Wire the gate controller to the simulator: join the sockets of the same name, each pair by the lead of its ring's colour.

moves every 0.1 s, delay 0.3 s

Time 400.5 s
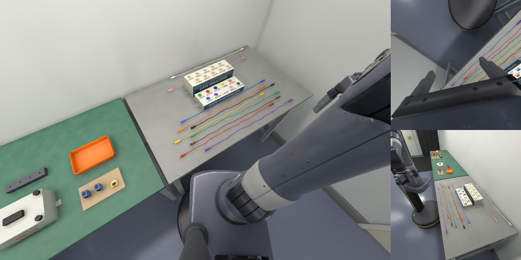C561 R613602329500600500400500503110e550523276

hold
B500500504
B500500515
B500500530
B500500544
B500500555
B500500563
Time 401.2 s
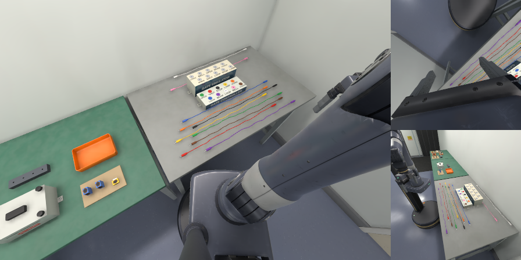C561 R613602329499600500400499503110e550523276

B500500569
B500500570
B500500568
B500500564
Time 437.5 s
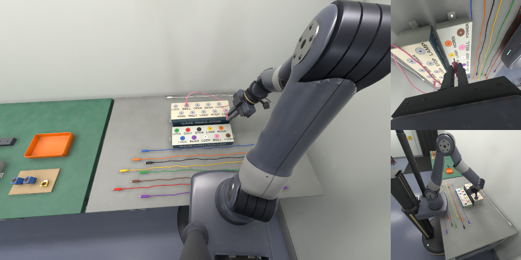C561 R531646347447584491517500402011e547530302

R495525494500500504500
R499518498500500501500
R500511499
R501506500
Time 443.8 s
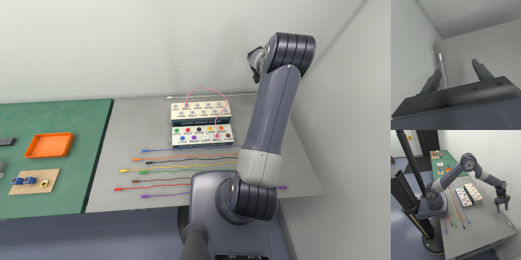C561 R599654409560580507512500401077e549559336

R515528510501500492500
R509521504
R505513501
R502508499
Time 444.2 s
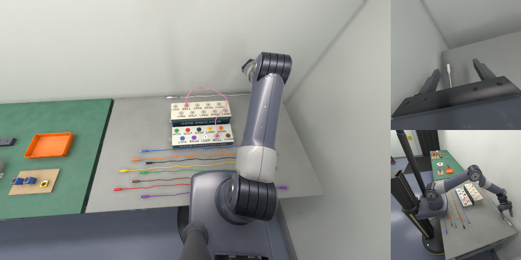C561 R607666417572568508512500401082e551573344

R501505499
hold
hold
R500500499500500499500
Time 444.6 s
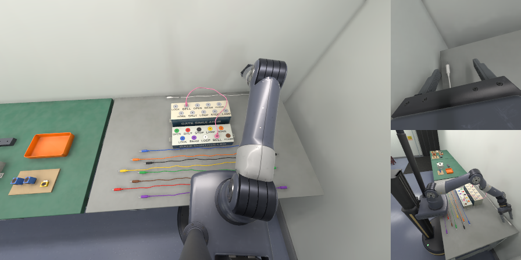C561 R609672418574567509512500401082e552581347

hold
hold
R506507500500502500496
R511515502500503500500
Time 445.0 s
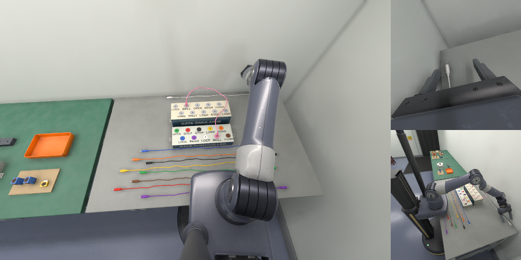C561 R609673418574567508512499401082e552581347

R512519503500503500500
R510518502501503500500
R507515500
R504510499
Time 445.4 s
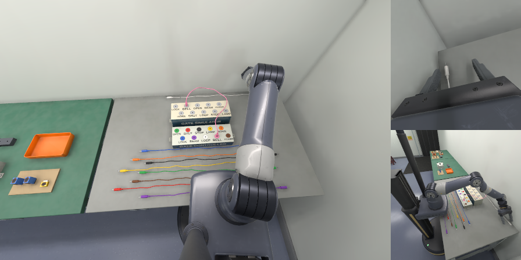C561 R613677419574567506509499400078e553586349

R502505499
hold
hold
hold
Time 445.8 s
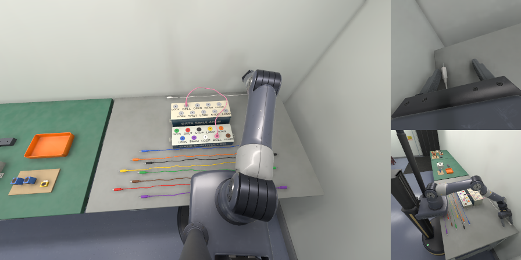C561 R615683419575566505507500400078e555593350

R500501500500500501460
R500501500500500501460
R500501499500500500460
R501501498500500500460
R501501499500500500460
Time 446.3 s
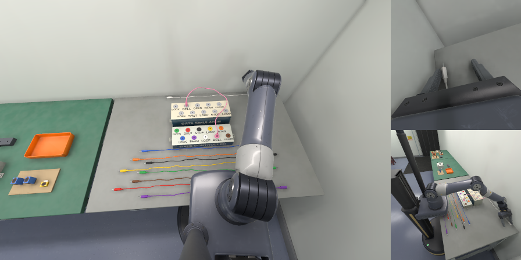C561 R615683420574567505507500400066e555594350

R501501498500500500460
R501501498500499500462
hold
R500501499500500501500
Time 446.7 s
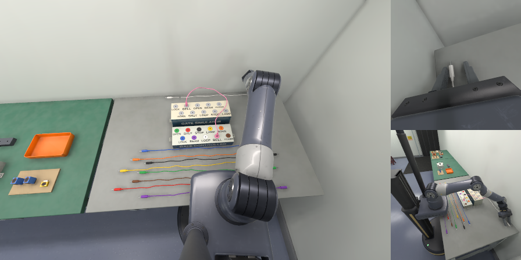C561 R615683420575566505507500400034e555594350

hold
hold
hold
hold
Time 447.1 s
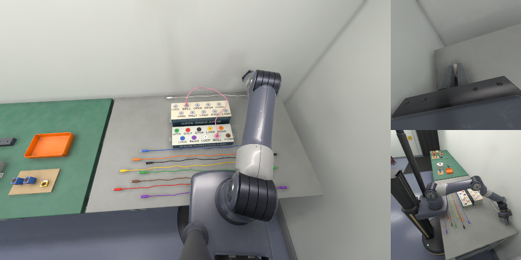C561 R615683420574567505507500400010e555593350

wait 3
R500487499
R499473499
R494460498500500503500
R488456496500500505500
R481453495500501507500
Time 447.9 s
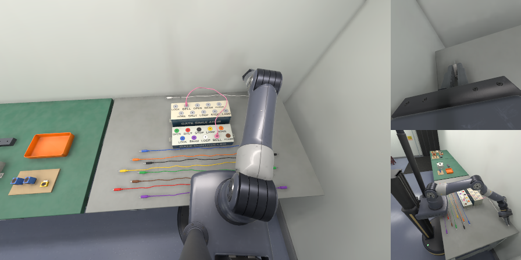C561 R615678419574567505507500400010e555589349

R476454494499501509500
R474453494499500510500
R473454493499500510500
R470456492499500511500
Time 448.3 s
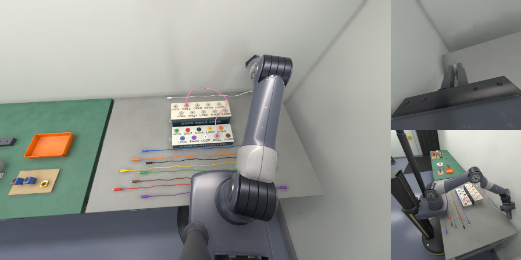C561 R609661418568573505507500400010e553576345

R467461490499501513500
R462465489499501515500
R457472488499500517500
R454482486499500518500
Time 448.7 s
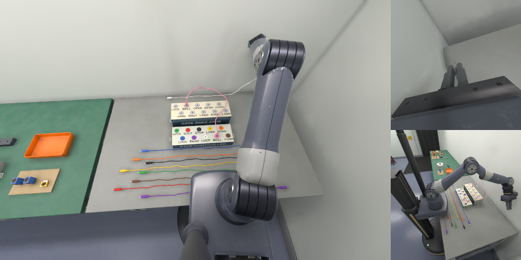C561 R596641415556583504507500400010e549561337

R453490485498501519500
R452497484498501519500
R453500484499500519500
R454501483499500519500
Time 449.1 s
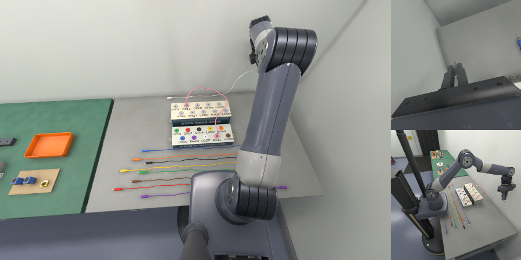C561 R575630410530595502506500400010e545549328

R454501483499501519500
R454501482499501519500
R454500481499500519500
R456500480499500519500
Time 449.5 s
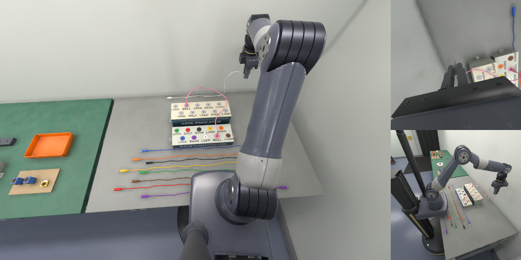C561 R554630403503600500505500400010e542543323

R456500479499501519500
R457501477499501519500
R459502474499500519500
R461504469499500519500
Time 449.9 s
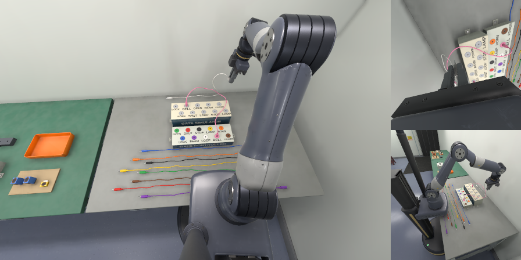C561 R534630394475597499505500400010e541539317

R463506466499501519500
R467509464499501518500
R471515465499500517500
R481526476499500512500
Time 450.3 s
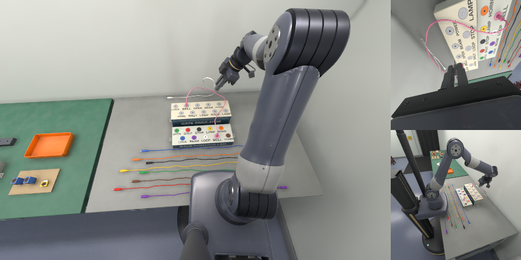C561 R518631383451587498504500400010e540536313

R490536487500500506500
R497534495
R500527498
R501517499
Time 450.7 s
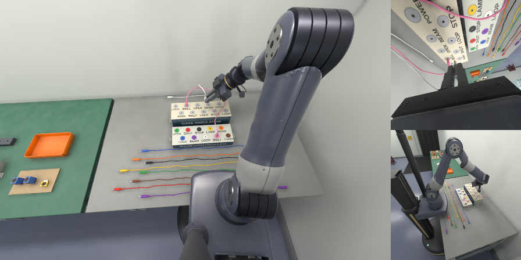C561 R507642371434575498504500400010e540536314

R501510499
R501505499
R500502500
R500500500
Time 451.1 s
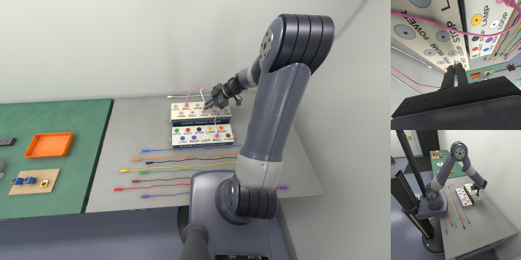C561 R507651370434575498504500400010e541540319

hold
hold
hold
hold
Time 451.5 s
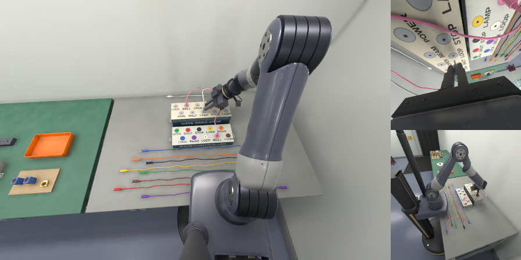C561 R507652371434575498504500400010e541541320

hold
hold
hold
hold
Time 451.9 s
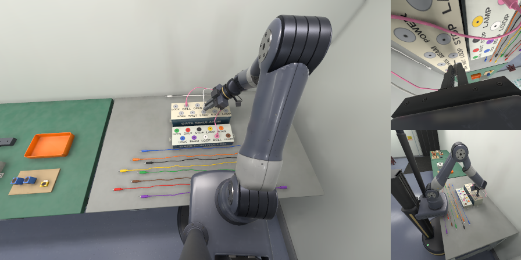C561 R507652371434575498504500400010e541541320

hold
hold
R501505499
R501510500
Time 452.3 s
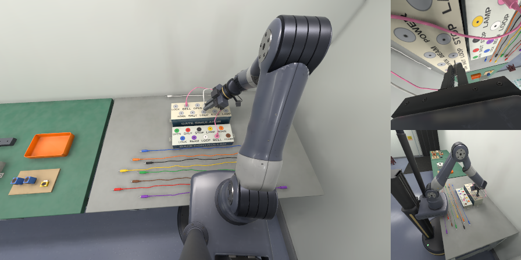C561 R507652371434575498504500400010e541541320

R500512500
R500509499
R500504499
hold
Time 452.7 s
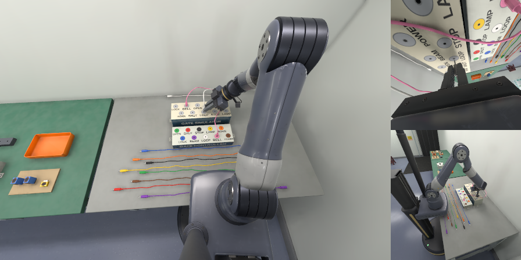C561 R507656371434575498504500400010e541543322

hold
hold
hold
R501505499
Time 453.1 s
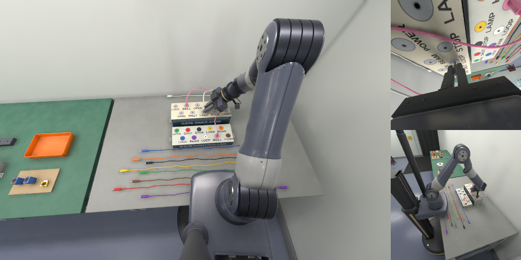C561 R507657371434575498504500400010e541543323

R501510499
R500512500
R500512500
R500510500
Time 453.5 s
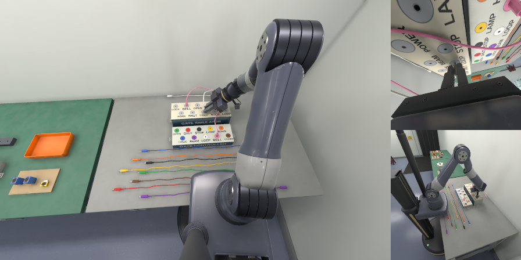C561 R507658371434575498504500400010e541544324

hold
R500507499
R500503499
R500500499
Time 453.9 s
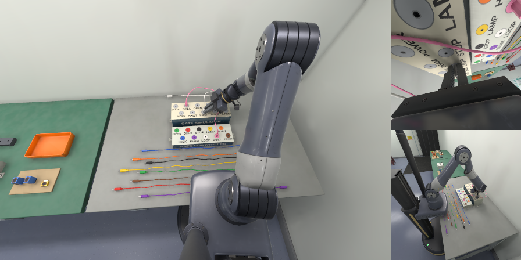C561 R507659371433574498504500400010e541545326

R500498499
R500497499
hold
hold
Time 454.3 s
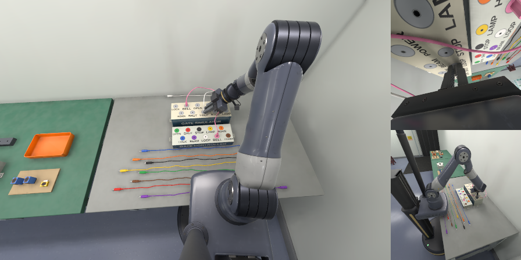C561 R507659371434575498504500400010e541544324

R500505500
R500511500
R500512500
hold
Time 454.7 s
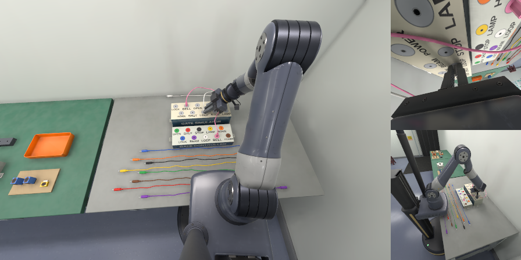C561 R507659371434575498504500400010e541545325

R500507499
R500502499500500498513
R500501499
hold
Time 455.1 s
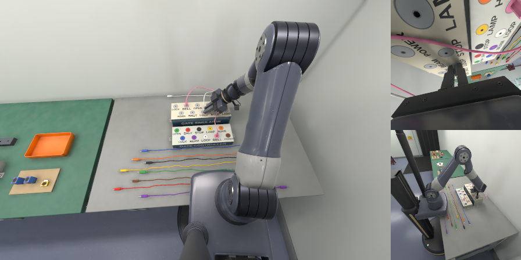C561 R507659371433574498504500400010e541545325

hold
R501498497
R504486498
R507471500
